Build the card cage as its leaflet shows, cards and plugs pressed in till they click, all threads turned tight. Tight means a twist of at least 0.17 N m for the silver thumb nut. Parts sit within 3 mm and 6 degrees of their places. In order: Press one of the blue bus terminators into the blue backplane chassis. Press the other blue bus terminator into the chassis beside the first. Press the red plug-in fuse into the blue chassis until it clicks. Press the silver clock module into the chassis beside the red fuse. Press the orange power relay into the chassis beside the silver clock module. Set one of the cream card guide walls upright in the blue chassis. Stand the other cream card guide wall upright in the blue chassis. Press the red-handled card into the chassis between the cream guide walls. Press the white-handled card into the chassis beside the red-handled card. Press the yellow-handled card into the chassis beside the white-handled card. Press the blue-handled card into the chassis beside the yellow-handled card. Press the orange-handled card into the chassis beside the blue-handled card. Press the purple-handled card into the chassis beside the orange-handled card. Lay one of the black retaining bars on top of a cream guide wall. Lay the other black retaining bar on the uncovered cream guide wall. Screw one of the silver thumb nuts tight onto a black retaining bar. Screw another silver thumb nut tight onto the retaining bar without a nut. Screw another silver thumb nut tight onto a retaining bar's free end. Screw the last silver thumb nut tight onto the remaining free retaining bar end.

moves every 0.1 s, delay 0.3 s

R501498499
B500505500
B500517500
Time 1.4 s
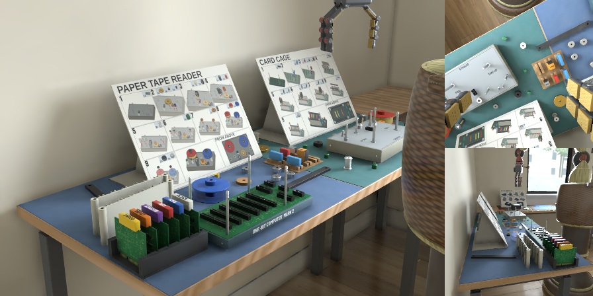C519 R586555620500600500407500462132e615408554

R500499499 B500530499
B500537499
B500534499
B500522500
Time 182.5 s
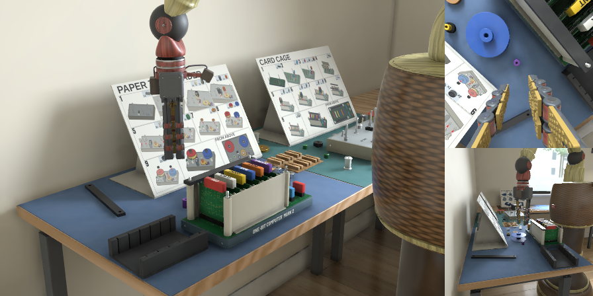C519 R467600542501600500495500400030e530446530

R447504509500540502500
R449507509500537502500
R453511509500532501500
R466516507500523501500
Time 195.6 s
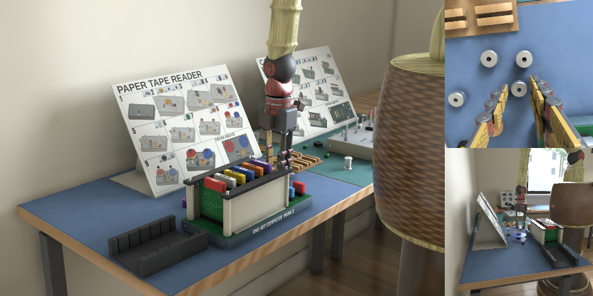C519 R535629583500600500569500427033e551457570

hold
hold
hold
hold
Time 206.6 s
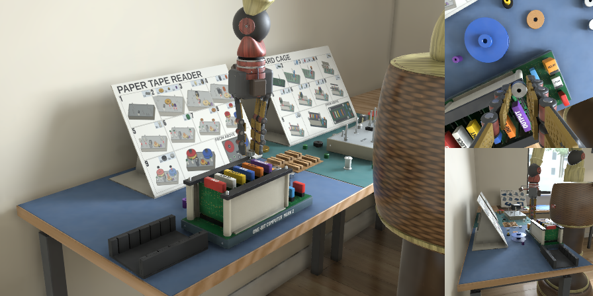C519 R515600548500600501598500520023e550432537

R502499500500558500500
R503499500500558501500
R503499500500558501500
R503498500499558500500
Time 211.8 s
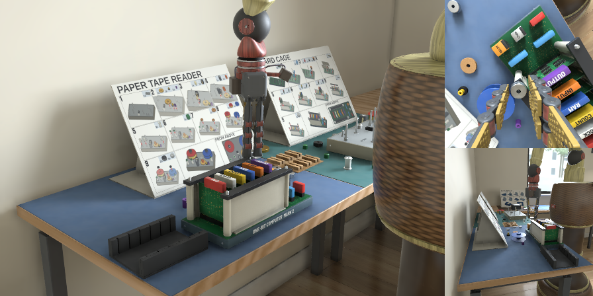C519 R515600549500600500540500408030e550432537

R502498500500442500500
R501498500500442500500
R501498500500442500500
R501499500501442500500
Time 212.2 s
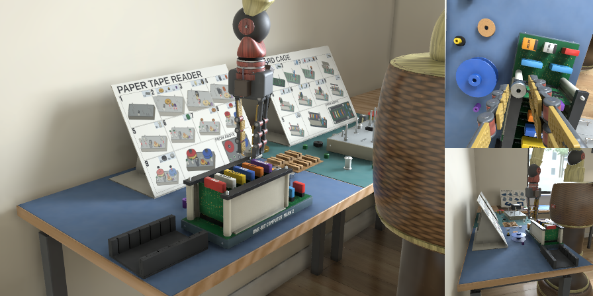C519 R515600548500600500595500468030e550432537

R501498500501442500490
R502498500500442500500
R501498500500455500500
R502499500500477500500
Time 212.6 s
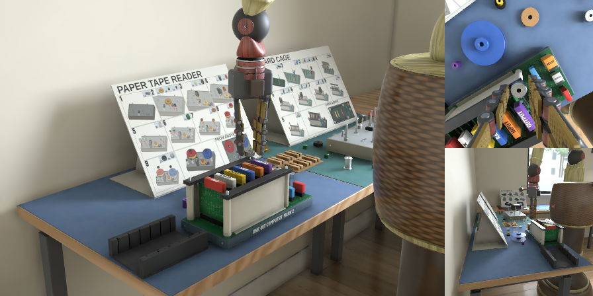C519 R515600549500600500587499549030e550432537

R502499500500506500500
R502498500499534500500
R502498500500552501500
R502498500500558501496
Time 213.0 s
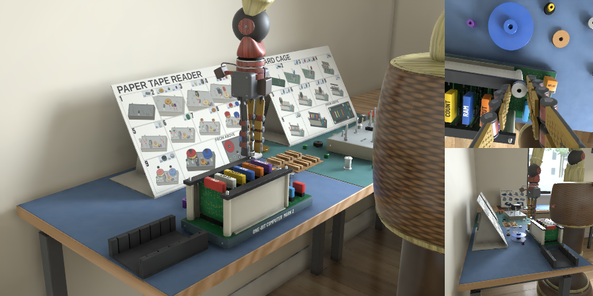C519 R515600549500600501552499585023e550432537

R502498500500558500500
R502498500499558500500
R502498500499558500500
R502498500499558500500
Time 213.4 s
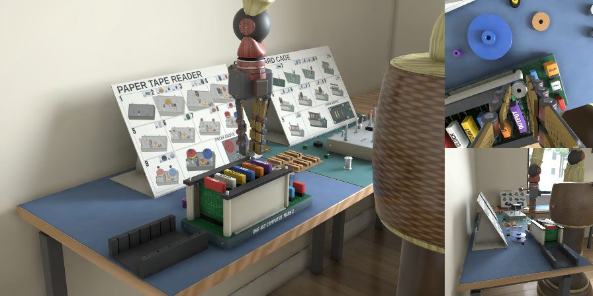C519 R515600549500600501596500529023e550432537

R502498500500558500500
R502498500500558500500
R502499500500558500500
R503499500499558500500
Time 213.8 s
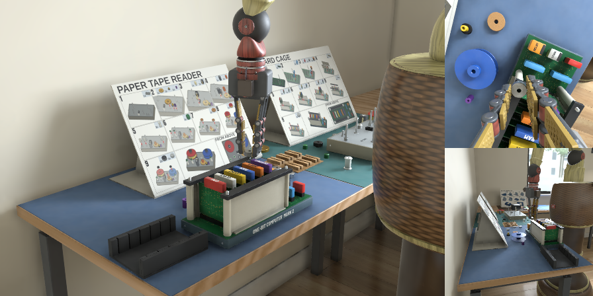C519 R515600549500600500591500458023e550432537

R503499500499558500500
R503498500500558500500
R502498499500558500500
R502499499500558500500
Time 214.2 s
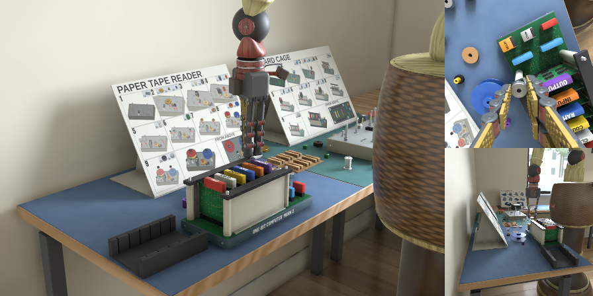C519 R515600549500600500520500402023e550432537

R502499499499558500500
R502499499499558501500
R502499499500558501500
R502498499500558500500
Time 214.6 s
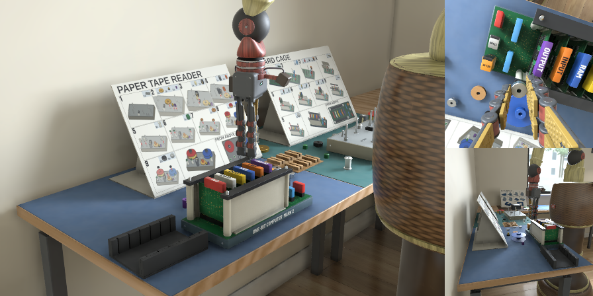C519 R515600549500600501450501413023e550432537

R502498499499558500500
R502498499499558500500
R502498499500558501500
R502498499500558501500
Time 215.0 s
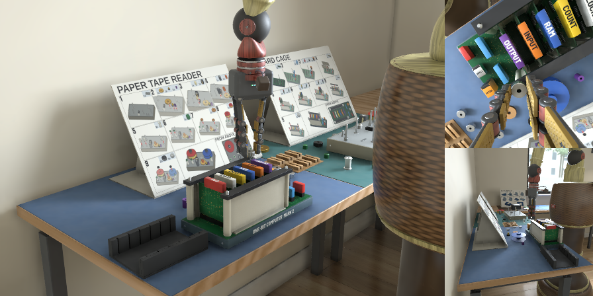C519 R515600549500600501401500489023e550432536

R501498499499558500500
R501498500499558500500
R501498500500558500500
R502498500500558500500
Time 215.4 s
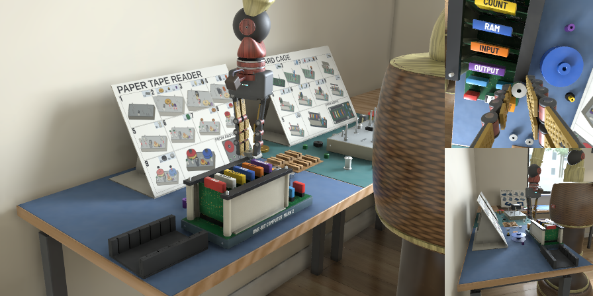C519 R515600549500600501425500566023e550432536

R502498500500545501500
R502498500500523501500
R502498500500507500500
hold
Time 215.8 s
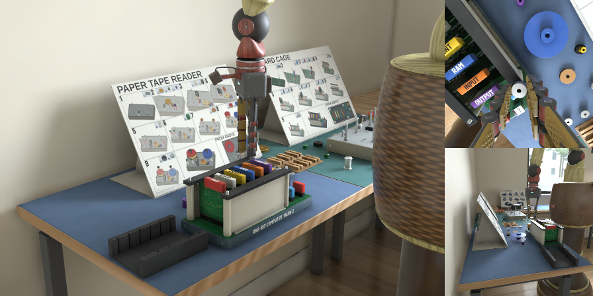C519 R515600549500600500497500600023e551432536

hold
hold
R502498500500499500510
R502498500500500500507
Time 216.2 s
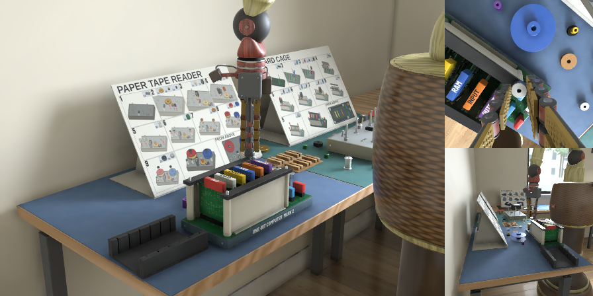C519 R515600549500600500509500600023e551432536

hold
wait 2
R500499500
R500499500500487500500
R501498500500465500500
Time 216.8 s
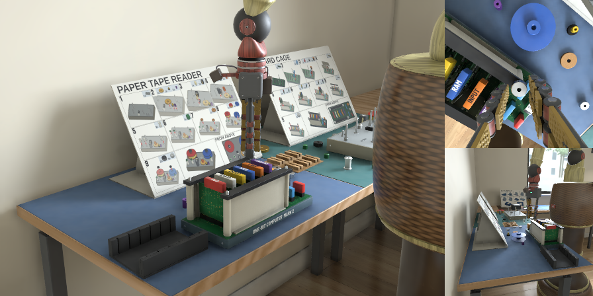C519 R516600548500600500509500600030e551432536

R501498500500449500500
R502498500500443500500
R502498500500442500500
R501498500500442500500
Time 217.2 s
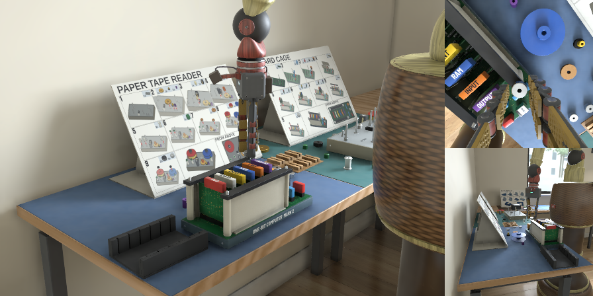C519 R515600548500600500478500597030e551432536

R501499500500442500500
R501499500500442500500
R502498500500442500500
R502498501500442500500
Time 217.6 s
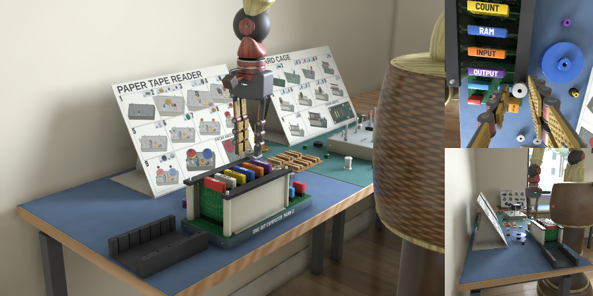C519 R515600548500600500408500540030e551432536

R502498501500443500500
R501498500500443500500
R501498500501442500500
R501499500501442500500
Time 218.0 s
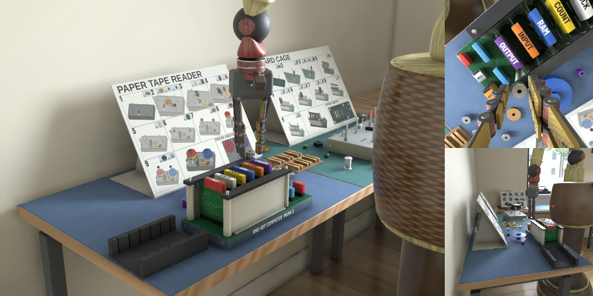C519 R515600548500600500409500459030e551432537

R502499500500442500500
R502498501500442500500
R501498501500442500500
R501498500500442500500
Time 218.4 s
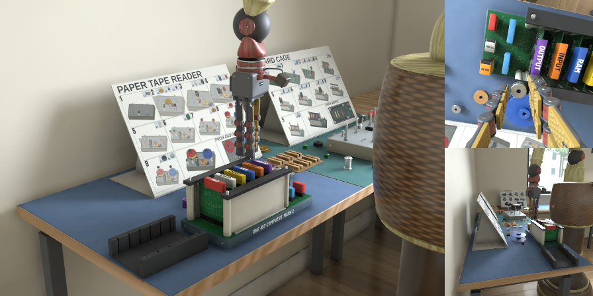C519 R515600548500600500469500405030e551432536

R501499500500442500500
R501498500501442500500
R501498500501443500500
R501498500500443500500
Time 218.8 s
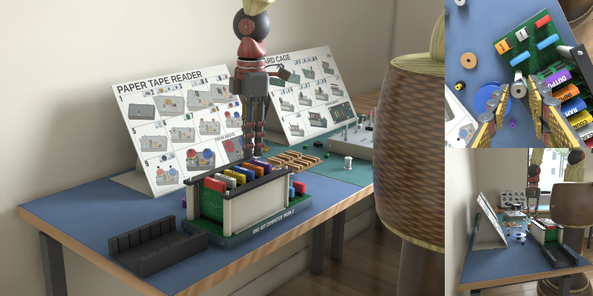C519 R515600549500600500550500413030e551432537

R502499500500442500500
R501498501500442500500
R501498500500442500500
R501498500500442500500
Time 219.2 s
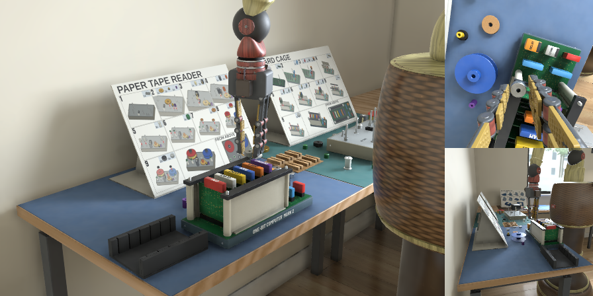C519 R515600549500600500595500468030e551432536

R502499500500442500500
R501498500500442500500
R501498500500455500500
R501498500500477500500
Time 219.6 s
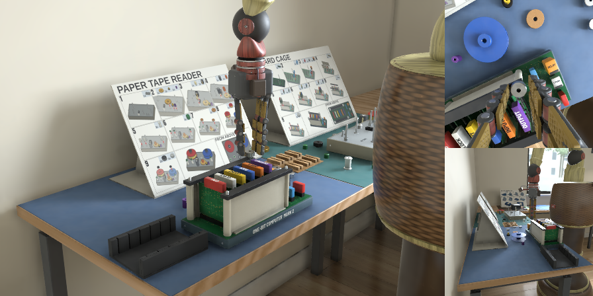C519 R515600549500600500582500558030e551432537

hold
hold
R501498500500500501470
hold
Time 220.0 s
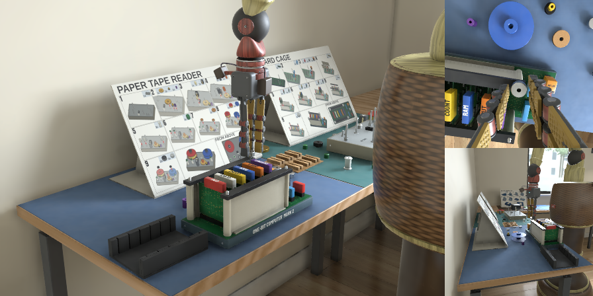C519 R515600549501600500552500586030e550432537

hold
hold
hold
hold
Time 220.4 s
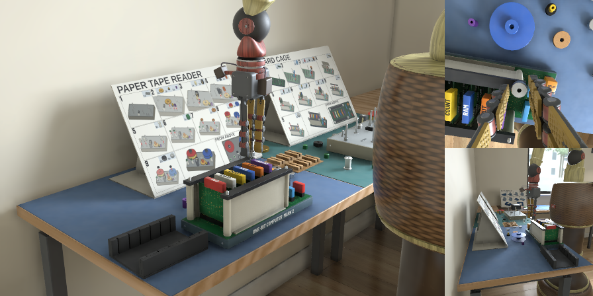C519 R515600548500600500552500586026e551432537

hold
hold
hold
hold
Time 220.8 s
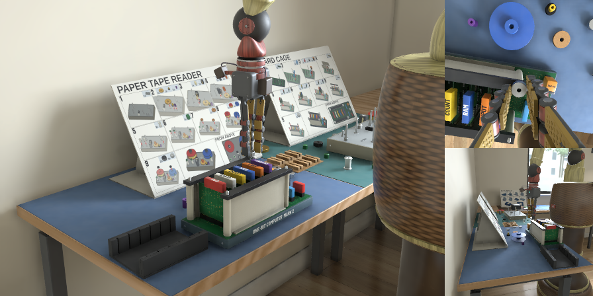C519 R515600549500600500552500586023e551432537

R501499500500513500500
R501499500500535500500
R501499500500551500500
R502499500500557500500
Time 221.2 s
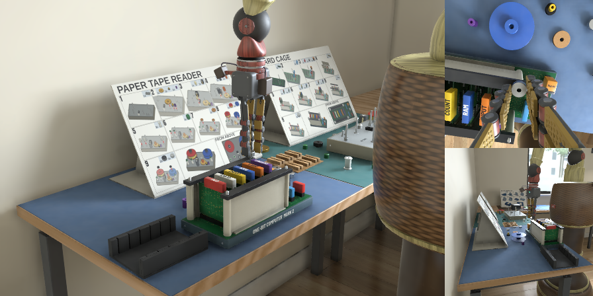C519 R515600548500600500557500582022e551432537

R502499500500558500500
R502499501500558500500
R502499500500558500500
R502499500500558500500
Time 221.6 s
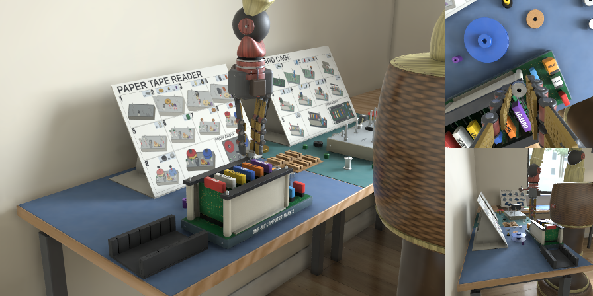C519 R515600548500600500598500519022e551432536

R502499500500558501500
R503499500500558501500
R503499500500558501500
R503499500500558500500
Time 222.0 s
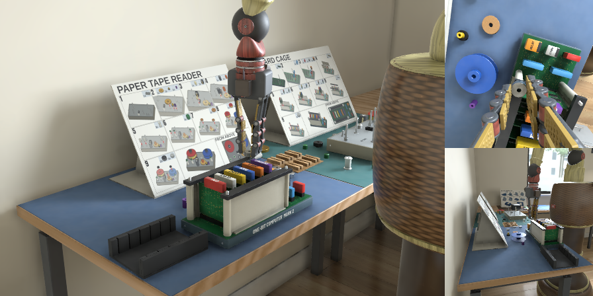C519 R515600549500600500580500440022e551432536

R503499500500558500500
R503499500499558500500
R503499499499558501500
R503499499500557500500
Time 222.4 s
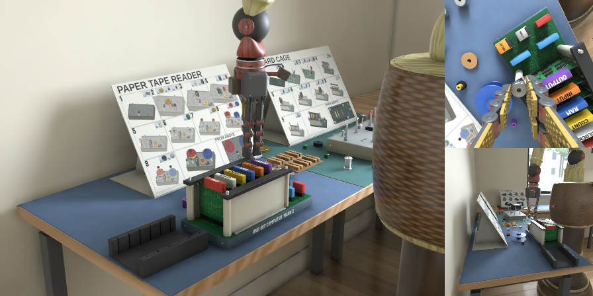C519 R515600549500600501509501400022e551432536

R502499499500558500500
R502499499499558500500
R502499499499558500500
R502499499499558500500
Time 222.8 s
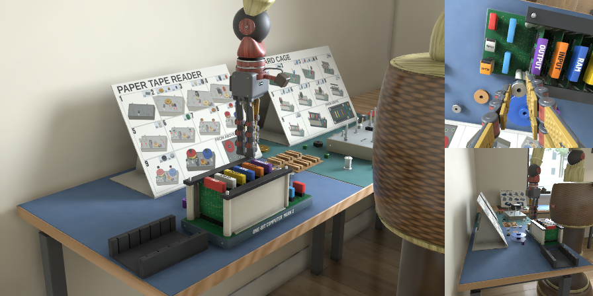C519 R515600549500600501433501426022e551432536

R502499499499558501500
R502499499500558501500
R502499499500558501500
R502499499500558501500
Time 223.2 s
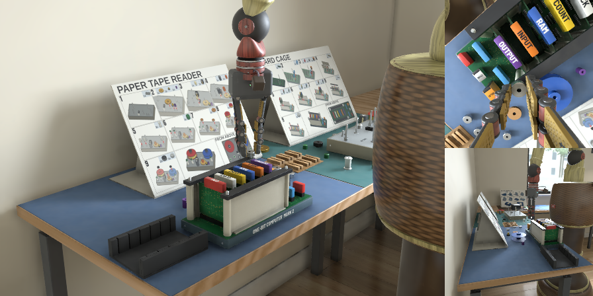C519 R515600549500600500400500500022e551433536

R501499499499558501500
R501499499499558501500
R501499500500558501500
R501499500500558500500
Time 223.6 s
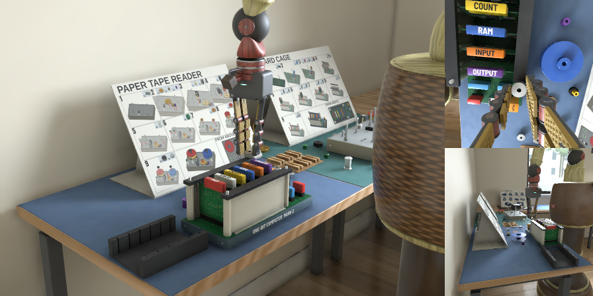C519 R515600549501600500433500574022e551433536

R501499500500545500500
R501499500500523500500
R501499500500507500500
hold
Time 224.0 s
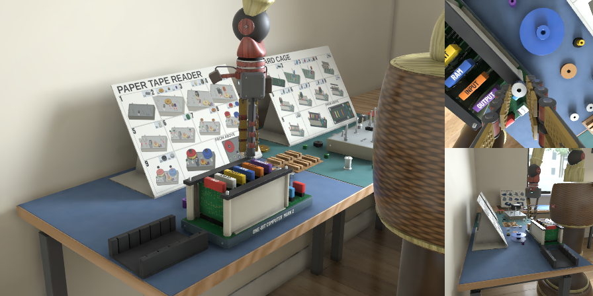C519 R515600549500600500503500600022e551433536

hold
R501499500500500500510
R501499500500500500507
hold
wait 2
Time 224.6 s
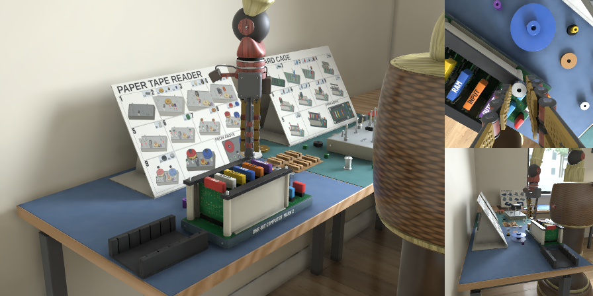C519 R515600549500600500510500600022e551433536

hold
R502498500500488500500
R502498500500467500500
R502498500500451500500
